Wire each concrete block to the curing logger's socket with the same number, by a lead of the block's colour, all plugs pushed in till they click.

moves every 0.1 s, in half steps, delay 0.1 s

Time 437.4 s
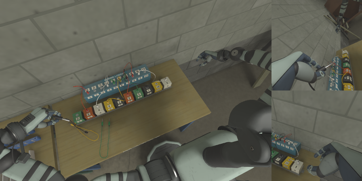C563 R588682389445582485474500597016t512519604i513559605m505536562r492534556e633606314 L416633289526592528456537418003t515472605i513450605m506462552r491464547e445636229

hold
hold
hold
hold
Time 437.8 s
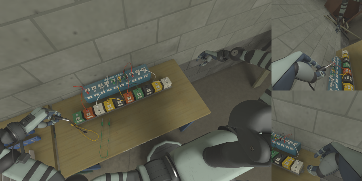C563 R588682389445582485474500597016t512519604i513559605m505536562r492534556e633606314 L416633289526592528456537418003t515472605i513450605m506462552r491464547e445636229

hold
Lt499490497
hold
hold
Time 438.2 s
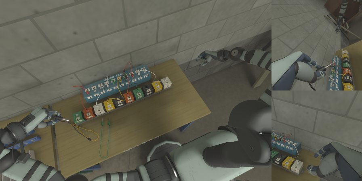C563 R588682389445582485474500597016t512519604i513559605m505536562r492534556e633606314 L416633289526592528456537418003t514472605i513450605m506462552r491464547e445636229

hold
hold
hold
hold
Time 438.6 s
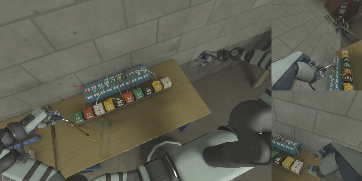C563 R588682389445582485474500597016t512519604i513559605m505536562r492534556e633606314 L416633289526592528456537418003t514472605i513450605m506462552r491464547e445636229

hold
hold
hold
hold
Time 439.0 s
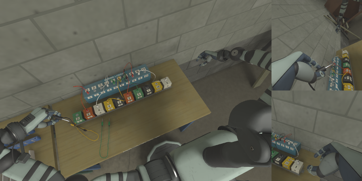C563 R588682389445582485474500597016t512519604i513559605m505536562r492534556e633606314 L416633289526592528456537418003t514472605i513450605m506462552r491464547e445636229

hold
hold
hold
hold
